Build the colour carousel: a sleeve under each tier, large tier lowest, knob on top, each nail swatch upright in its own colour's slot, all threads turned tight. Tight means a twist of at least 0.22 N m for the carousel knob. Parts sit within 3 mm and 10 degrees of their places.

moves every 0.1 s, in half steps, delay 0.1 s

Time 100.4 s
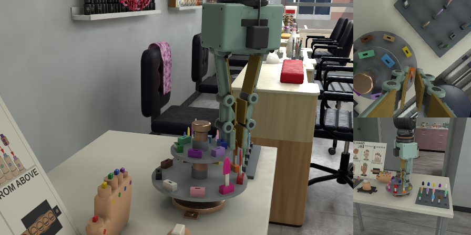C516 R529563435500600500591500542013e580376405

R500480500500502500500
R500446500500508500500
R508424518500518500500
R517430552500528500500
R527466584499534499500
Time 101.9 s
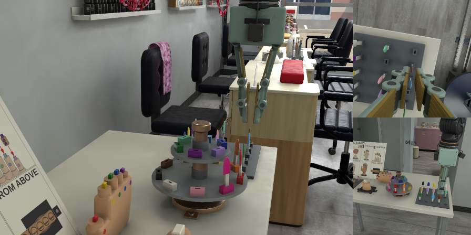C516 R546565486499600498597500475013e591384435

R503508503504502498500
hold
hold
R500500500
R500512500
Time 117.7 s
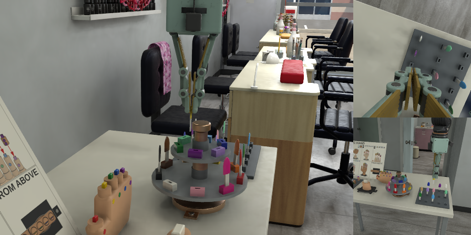C516 R510557483499600501600501500002e575389429

R523494398498420496500
R524502393498422496500
R524506393497422497500
R524508396496422499500
R521508412496432499500
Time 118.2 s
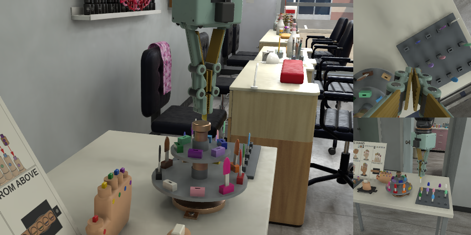C516 R516554458499600502576499565002e579379413

R517510430496446496500
R509512459496468496500
R502514483496484499500
R501510499
hold
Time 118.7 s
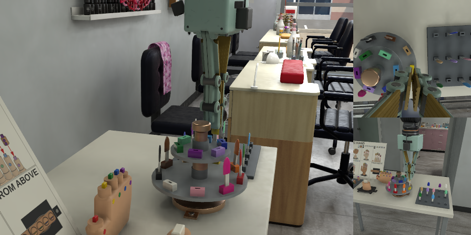C516 R519556443500600501543499590002e579376406

R500500500
hold
hold
hold
R500506500
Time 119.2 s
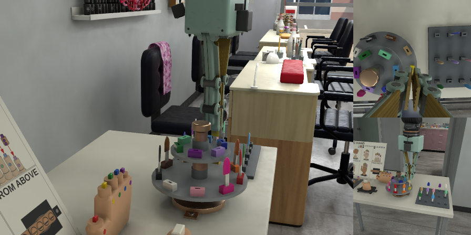C516 R519557443500600500543500590002e579377407

R500514500
R500518500
R500518500
R500520500
R500520500
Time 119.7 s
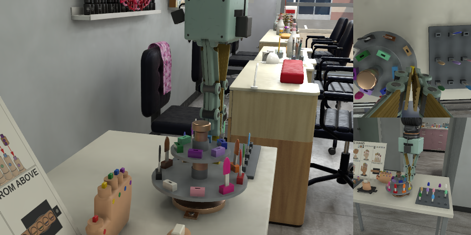C516 R519560443500600500543500590002e577378408

R500512500
hold
R500500500
hold
R500500500500500500510
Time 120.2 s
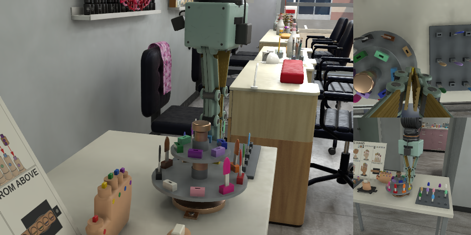C516 R519563443500600500543500590002e576380409

R500500500500500500507
hold
hold
R500494500500498500500
R499468501500490500500
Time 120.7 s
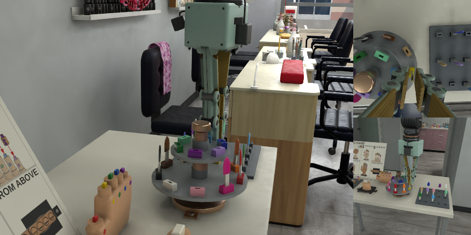C516 R519563443500600500543500590013e576380409

R499440507500476500500
R499436533500454500500
R494456561500436500500
R491490585499428499500
R491514594500426497500
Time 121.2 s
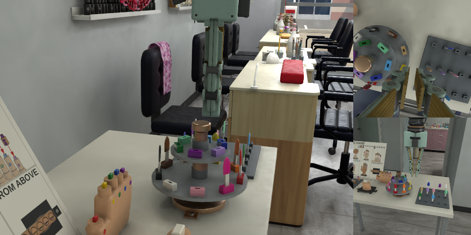C516 R518551452499600500507500600013e582375408

R491530596501426499500
R492532595503428500500
R491530596503428503500
R491532599503426503500
R492532601504424501500
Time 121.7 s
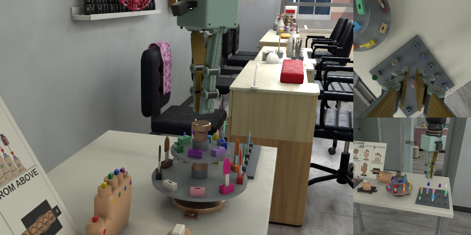C516 R516557476500600498445502583013e578385424

R491532602504424501500
R490530595504428501500
R493528582504440501500
R494524561504454501500
R498520534504472501500
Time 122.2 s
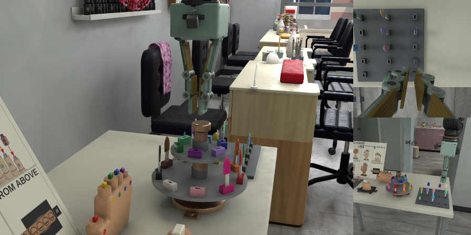C516 R514564499501600498407501536013e575397440

R499514513504484501500
hold
hold
hold
R499522499
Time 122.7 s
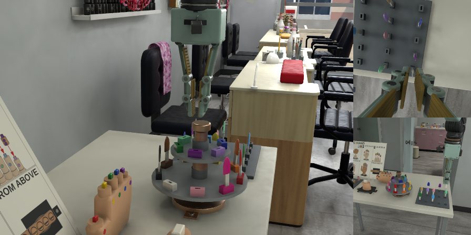C516 R514567502500600500403500526013e574400443

R499542499
R499540499
R500518500501500501487
hold
R500502500
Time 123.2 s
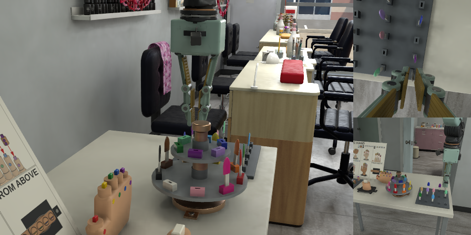C516 R514573502500600500403500526013e572403445

hold
hold
hold
R500494500499502499500
R500464500500506500500
R500430497500512500500
